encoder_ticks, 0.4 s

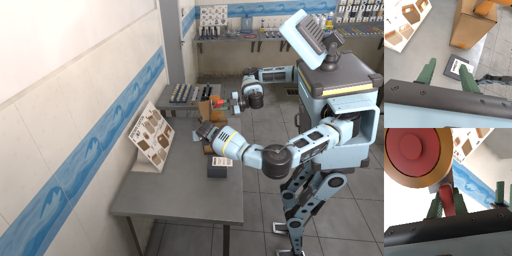R joints 92 19 -90 116 1 -96 41, 530 -14 404, 99 3 -17, -15 65 -75, 22. L joints 90 39 -78 78 112 -60 133, 582 135 300, 15 -68 -72, -97 -23 1, 51. Torso joints 505. Base. Camera 448 1122 1044, 16 -81 -56, -99 -14 -7
3093,2259,1024,3371,2056,956,2510,22,3068,2494,1158,2933,3318,1366,3560,51,505,0,0,2048

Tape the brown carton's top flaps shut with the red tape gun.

3087,2185,994,3322,2031,923,2485,0,3067,2493,1156,2932,3318,1367,3561,51,505,0,0,2048
